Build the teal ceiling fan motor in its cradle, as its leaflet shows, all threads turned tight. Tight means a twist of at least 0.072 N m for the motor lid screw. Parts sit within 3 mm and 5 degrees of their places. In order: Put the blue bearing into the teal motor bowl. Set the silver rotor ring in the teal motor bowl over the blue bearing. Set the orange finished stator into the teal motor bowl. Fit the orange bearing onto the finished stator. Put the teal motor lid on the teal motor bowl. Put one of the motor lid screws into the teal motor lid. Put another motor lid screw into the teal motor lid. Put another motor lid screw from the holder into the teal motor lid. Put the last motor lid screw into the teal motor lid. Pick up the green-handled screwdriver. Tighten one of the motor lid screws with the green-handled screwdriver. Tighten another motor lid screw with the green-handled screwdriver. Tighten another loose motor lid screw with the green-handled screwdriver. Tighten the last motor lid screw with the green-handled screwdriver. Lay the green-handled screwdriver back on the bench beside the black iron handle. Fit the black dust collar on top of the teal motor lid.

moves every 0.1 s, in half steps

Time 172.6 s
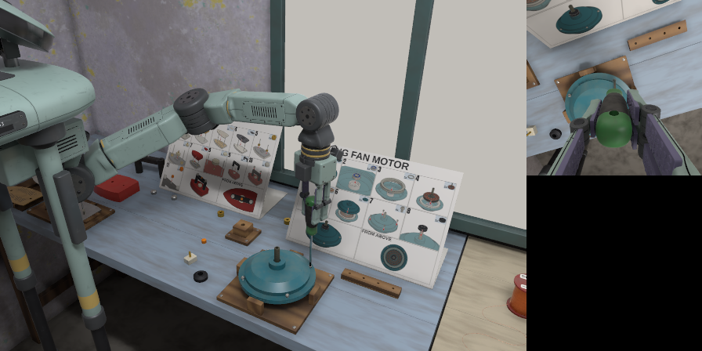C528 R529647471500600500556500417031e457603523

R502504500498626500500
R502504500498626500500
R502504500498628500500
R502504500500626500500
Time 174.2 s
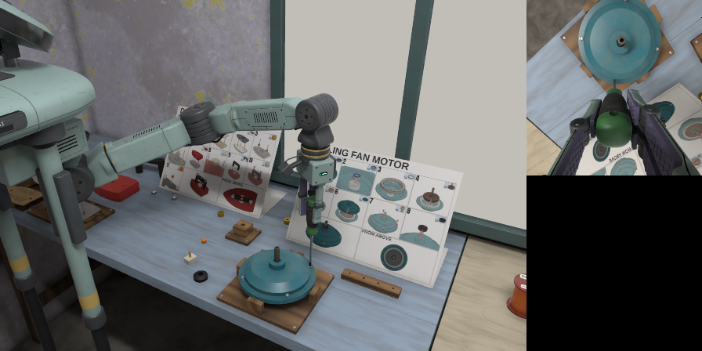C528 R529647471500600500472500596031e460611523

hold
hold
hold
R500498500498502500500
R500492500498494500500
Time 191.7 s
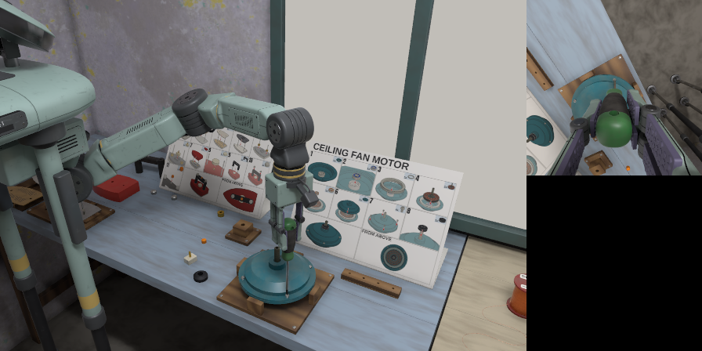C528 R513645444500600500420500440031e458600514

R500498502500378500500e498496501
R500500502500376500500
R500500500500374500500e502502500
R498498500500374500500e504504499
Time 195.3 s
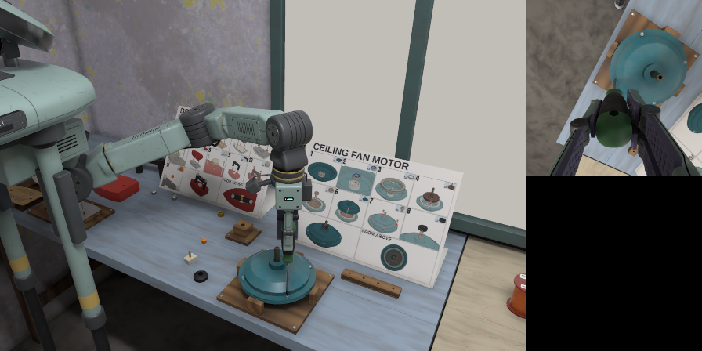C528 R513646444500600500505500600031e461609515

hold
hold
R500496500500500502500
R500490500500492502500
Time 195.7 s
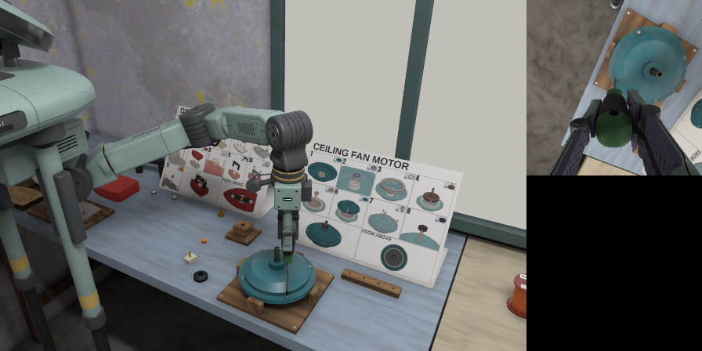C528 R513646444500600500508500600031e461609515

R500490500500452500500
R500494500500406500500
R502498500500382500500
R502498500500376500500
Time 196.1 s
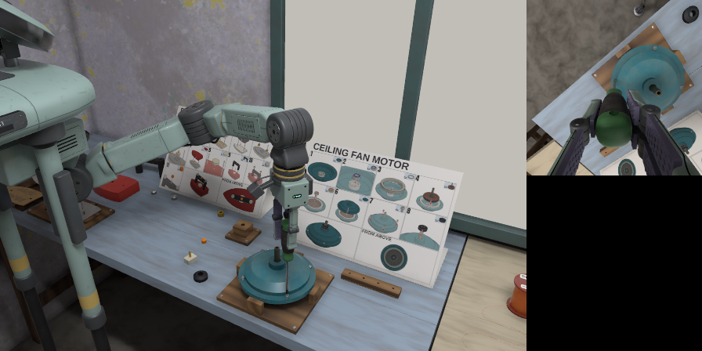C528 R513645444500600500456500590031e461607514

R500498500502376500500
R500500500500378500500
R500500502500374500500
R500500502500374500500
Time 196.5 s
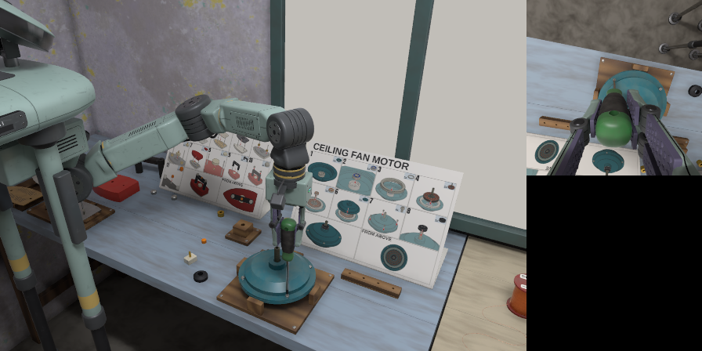C528 R513645444500600500403500524031e459604514

R500498500500376500500
R500498500500376500500
R500498500500374500500
R500500502500376500500
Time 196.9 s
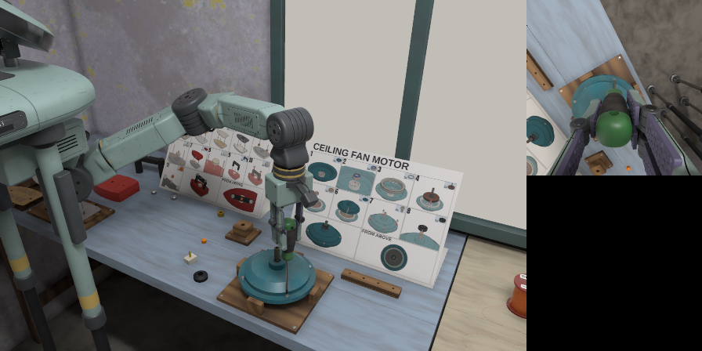C528 R513645444500600500419500441031e458600514

R500500502500376500500e500498500
R500500500500374500500
R500500500500374500500e504506499
R500498500500374500500
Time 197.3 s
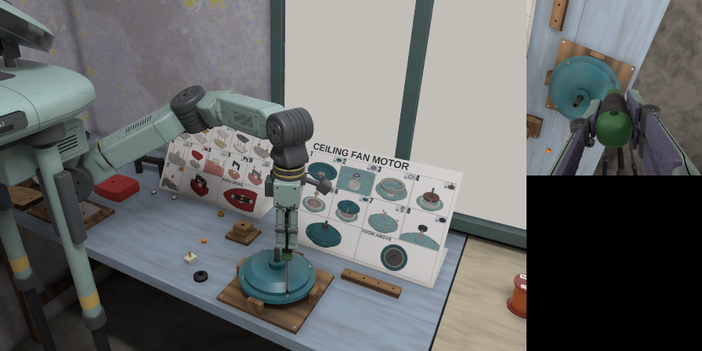C528 R513645445500600500494500400031e457599514

R498500500500374500500e498496500
R500500500500376500500e502504499
R498500500500376502500
R500500500500374502500e500498498
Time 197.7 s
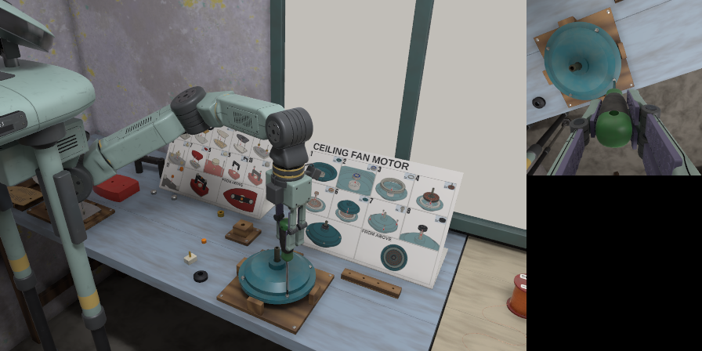C528 R513645445500600500572500431031e457599514

R500498500500374500500e505504497
R500500500502384500500
R500508500500424500500
R500512500500476500500
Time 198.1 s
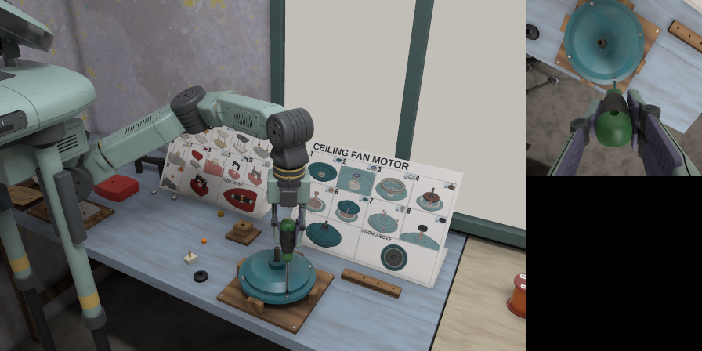C528 R513645445500600500600500500031e457599514

R500510500500542500500
R500504500500592500500
R500502500500620500500
R500502500500626500500
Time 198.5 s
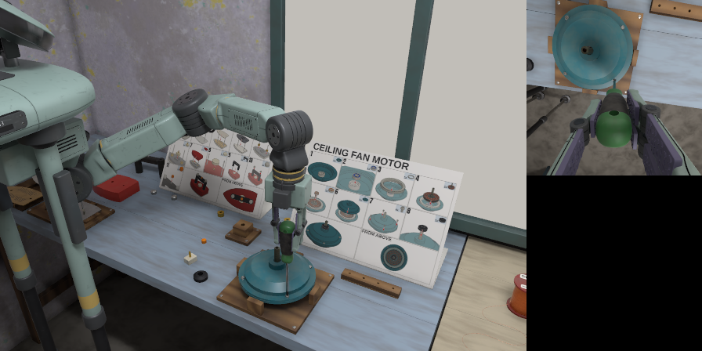C528 R513646445500600500588500452031e458601515

R500502500500626502500
R500502500500626502500
R500502502500624502500
R500502502498626501500
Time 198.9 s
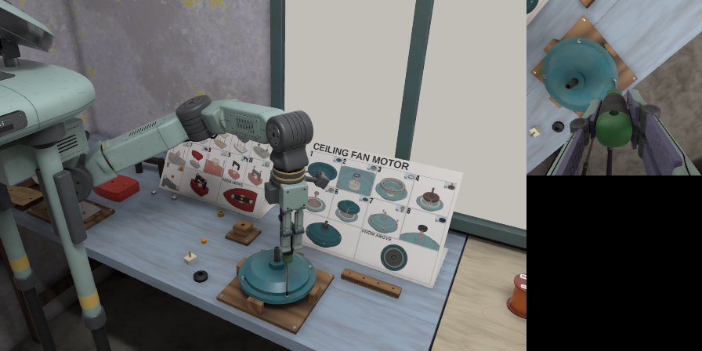C528 R513646444500600500520500402031e460605515

R500502502500628502500
R500502500500624500500
R500502500500624500500
R500502500500624502500
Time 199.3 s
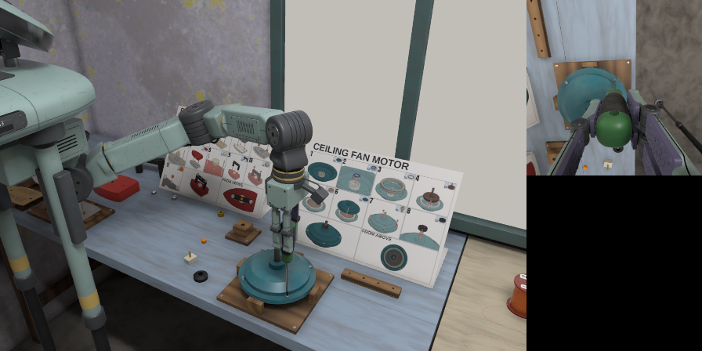C528 R513646445500600500436500423031e461608515

R500502500500624500500
R500502498502622500500
R500502500502626500500
R500502500500624500500
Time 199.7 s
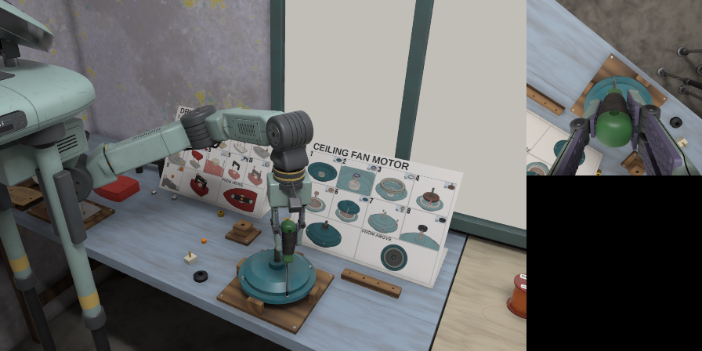C528 R513646444500600500400500500031e462611514

R500502500500624500500e498492501
R500502500500624500500
R500502500502624500500
R500502500500624500500
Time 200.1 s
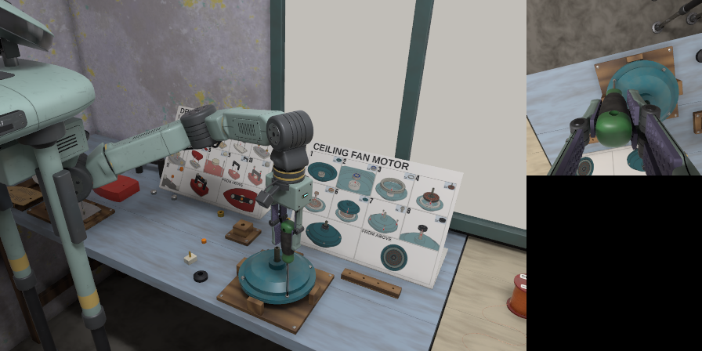C528 R513646444500600499436500577031e462611515

R500502500500624500500
R498502500500616500500e496488501
R498502500500576500500
R500502500500530500500
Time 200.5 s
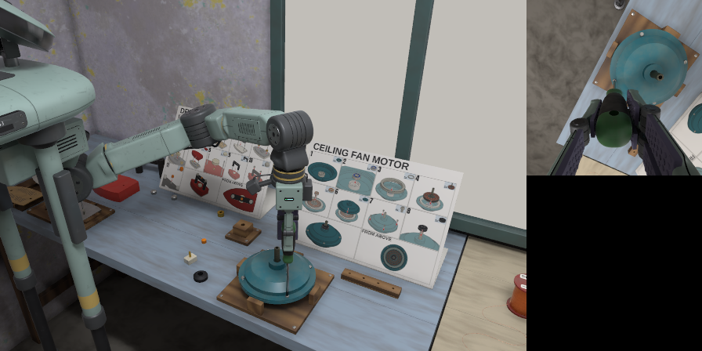C528 R513646444500600499505501600031e461610515

hold
hold
R500496500
R500490500500492500500
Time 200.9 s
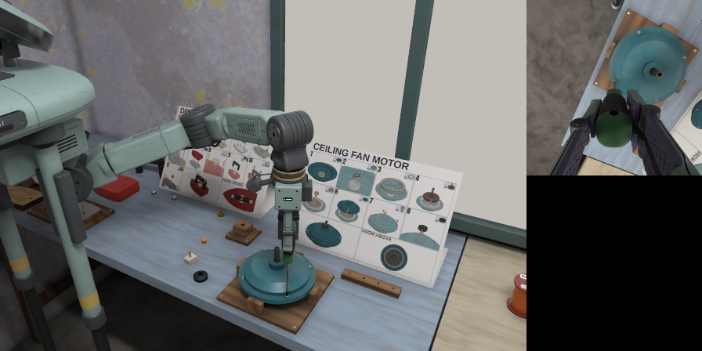C528 R513646444500600499508501600031e461610515

R500490498502452500500
R499494498502408500500
R500498498500382500500
R500498500500378498500
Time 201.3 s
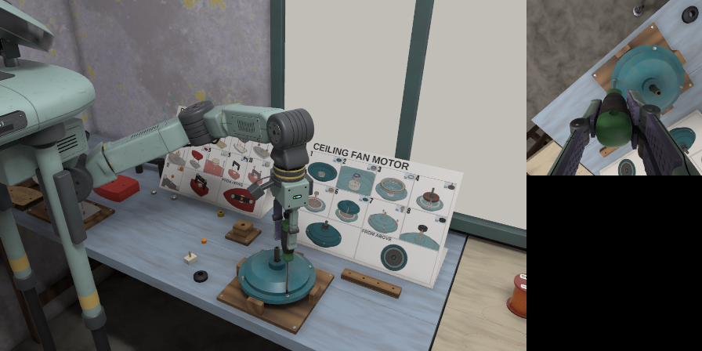C528 R513645444500600500456500590031e461607514

R500500502500376500500
R500498500500376500500
R501500502500374500500
R501498502500374500500
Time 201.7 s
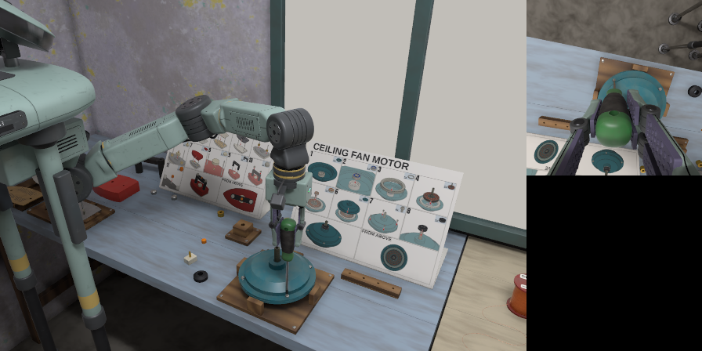C528 R513645444500600500403500523031e459604514

R500500500500376500500
R500500500500376500500
R500500500500378500500
R500498502500374500500
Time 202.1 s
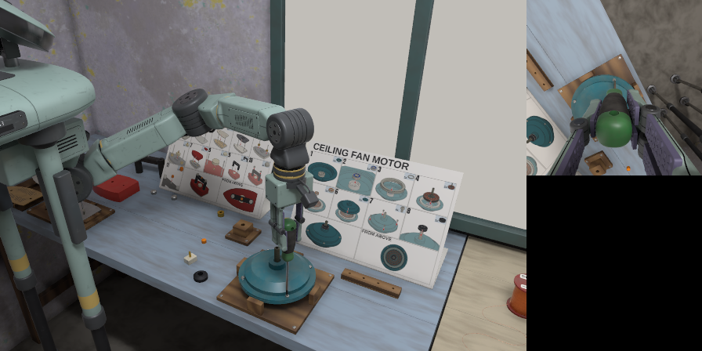C528 R513645444500600500420500441031e458600514

R500498502500376500500e498494500
R500498500500376500500
R500502500500376500500e504506501
R498500500500376500500
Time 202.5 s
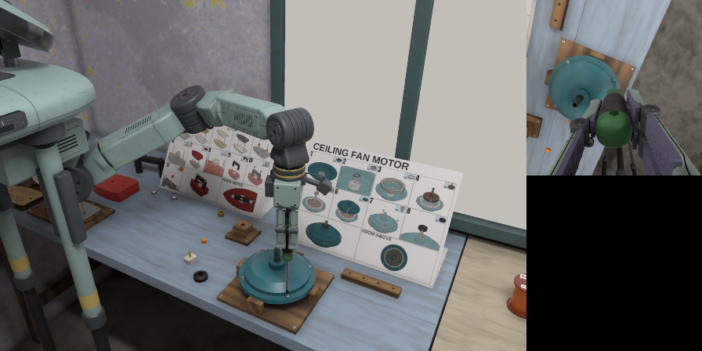C528 R513645445500600500494500400031e457599514

R498500500500376500500e498496500
R500498500500374500500e500502498
R500500500500374502500
R500500500500374502500e502504499
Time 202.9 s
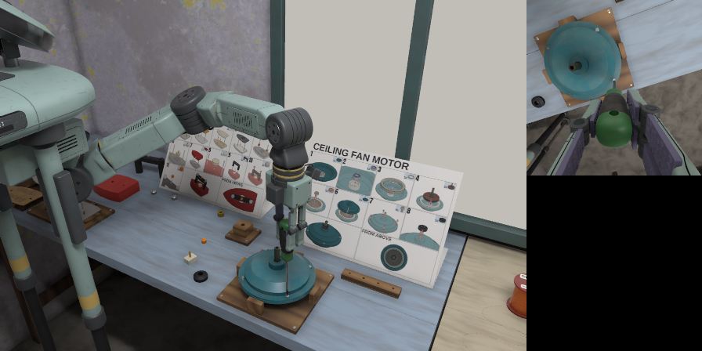C528 R513645445500600500573500432031e457599514

R498498500502376500500e502502499
R498500500502386500500
R500506498500424500500
R500512500500476500500
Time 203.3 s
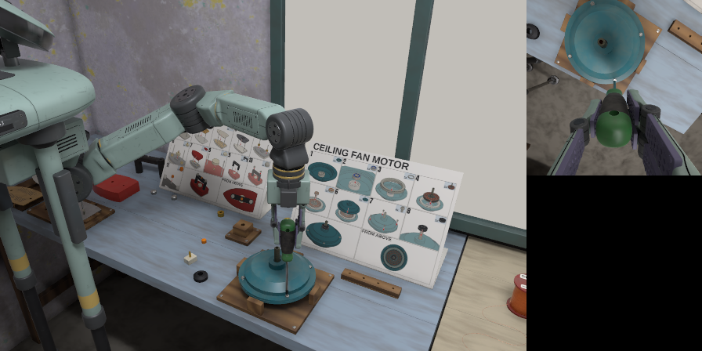C528 R513645444500600500600500500031e457598514

R500510500500542500500
R500504500498592500500
R500502500500620502500
R500502500500626502500
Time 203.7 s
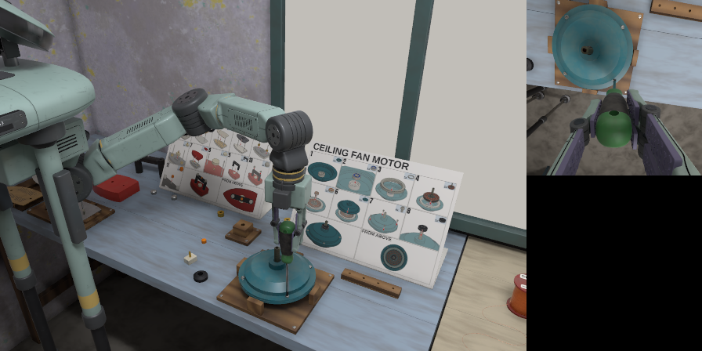C528 R513646445500600500588500452031e458601515

R500502500500626500500
R500502502498626501500
R500502502498626501500
R500502500500624502500
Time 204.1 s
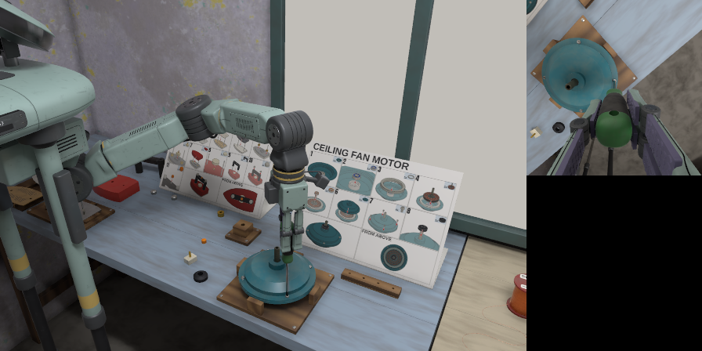C528 R513646445500600500518500402031e460605515

R500502498500624500500
R500502500500626502500
R500502500500624502500
R500502500500624502500
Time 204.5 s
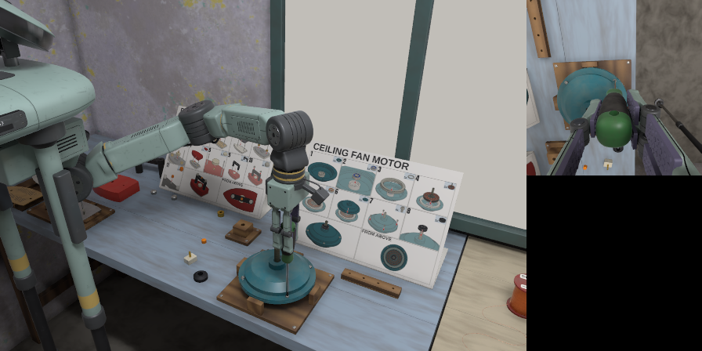C528 R513646445500600500436500423031e461608515

R500502500500624500500
R500502500500624502500
R500502500500626502500
R498502500500626500500
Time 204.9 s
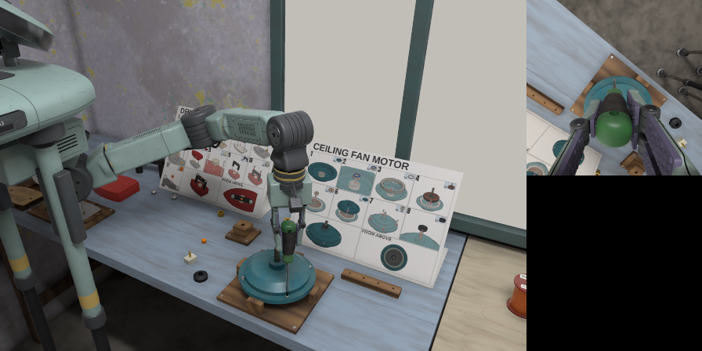C528 R513646444500600500400500499031e462611515

R498502500500626500500e498496500
R500502500500622500500
R500502500500624500500
R500502498502626500500
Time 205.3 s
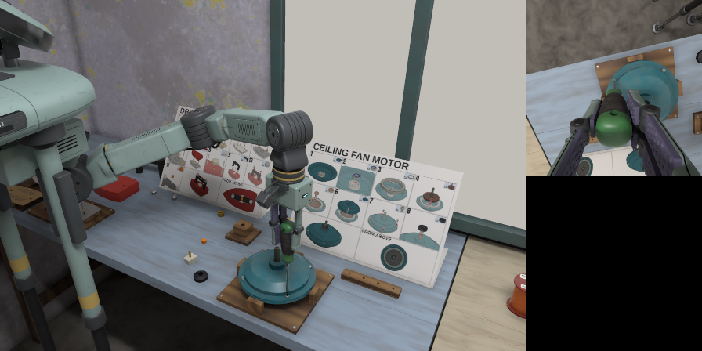C528 R513646444500600499436501576031e462611515

R500502498502624500500
R500502500500616500500e495486503
R500502502500574500500
R500502500500530500500
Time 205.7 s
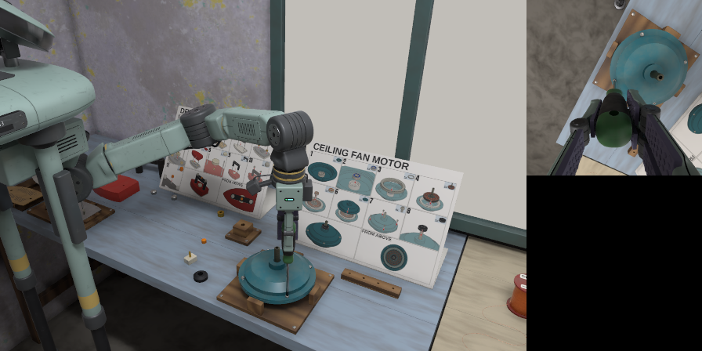C528 R513647444500600499505501600031e461610515

hold
hold
R500496500500500500500
R500490500500492500500
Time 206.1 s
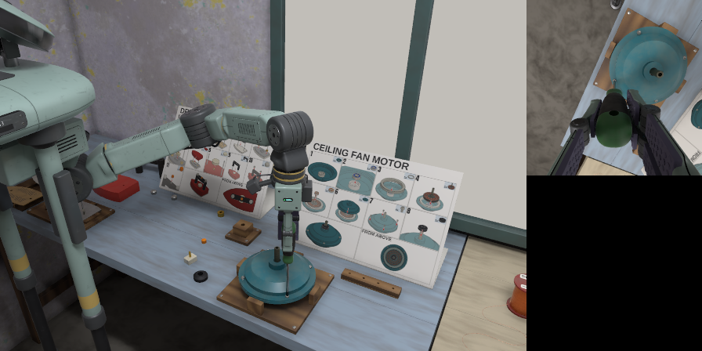C528 R513646444500600500508500600031e461610514

R500490500500452500500
R500494500500406500500
R500498500500382500500
R500498500500374500500
